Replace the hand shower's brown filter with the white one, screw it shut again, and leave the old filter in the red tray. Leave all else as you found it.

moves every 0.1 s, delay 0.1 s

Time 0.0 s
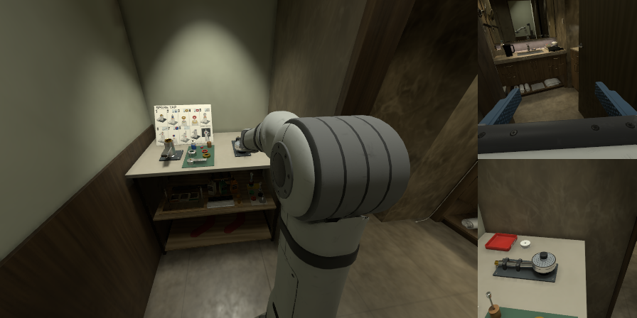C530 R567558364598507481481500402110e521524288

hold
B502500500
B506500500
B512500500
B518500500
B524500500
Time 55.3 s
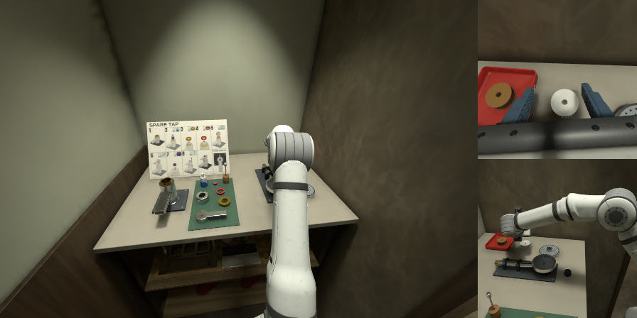C530 R583614440574564521526501404070e530547339

hold
hold
hold
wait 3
R500501500
hold
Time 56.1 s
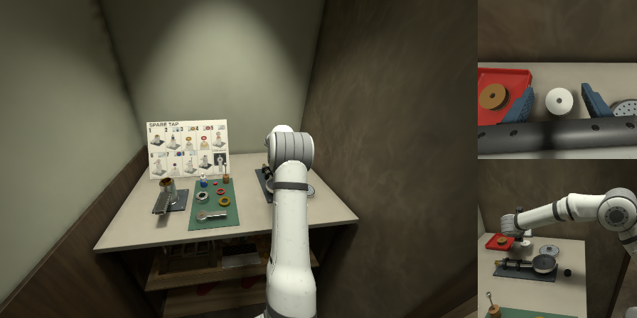C530 R583614438574564518524500403070e530547339

R500500500
hold
R500500500500500500497
R502506500500500500497
R503514500
R504523500
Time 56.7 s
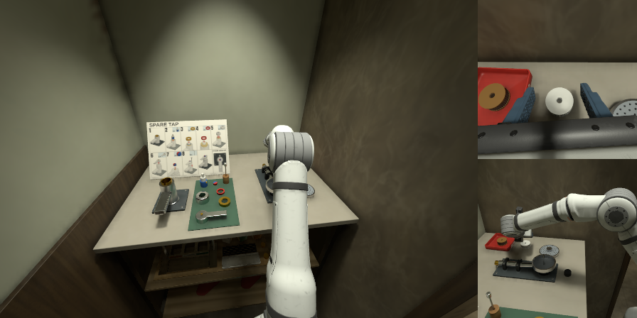C530 R583615438574564518524500403067e530547339

R504527500
R503523500
R501515500
R500507500
hold
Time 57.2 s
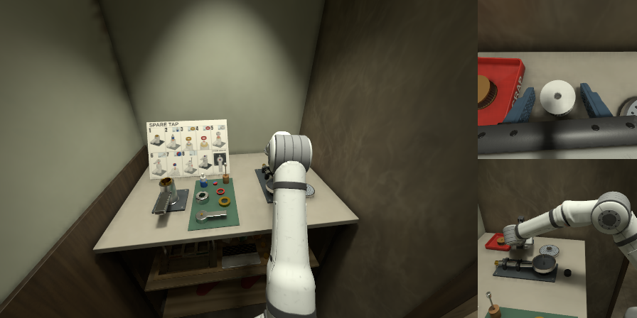C530 R585627438574564518524500403067e531551343

hold
R500499499500500500480
hold
hold
R500500500
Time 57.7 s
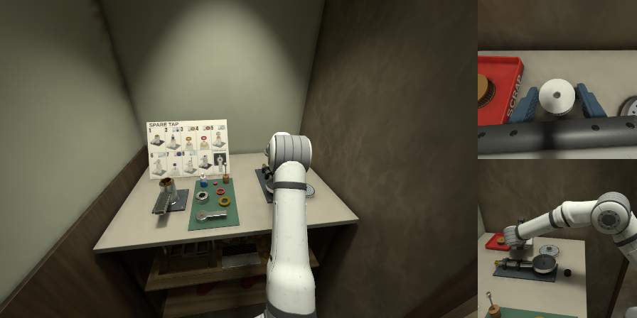C530 R585627438574564518524500403053e531551343

hold
hold
R500500500500500500496
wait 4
R500493500
R499485499
R494472495500498500500
R488464488500494500500
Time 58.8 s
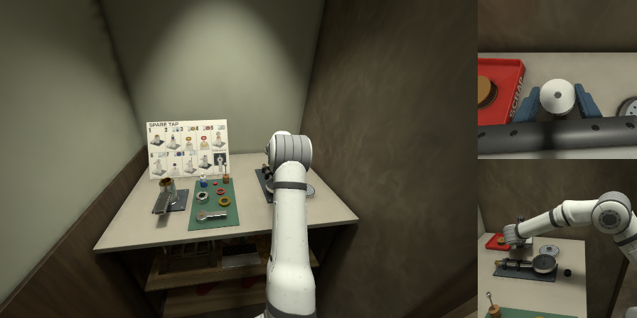C530 R584624438574564518524500403050e531550342

R477464478500489500500
R469470469500485501500
R464475465500482501500
R463476463500481500500
R462477464500482500500
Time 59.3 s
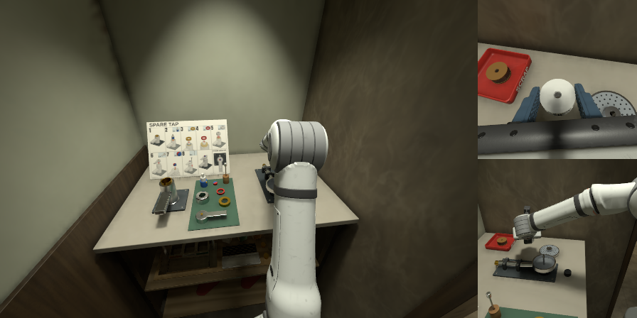C530 R572608426569564534544500410050e526534320

R462477464500482501500
R462477464500482501500
R463480464500482500500
R467493468499484500500
R473508475499487501500
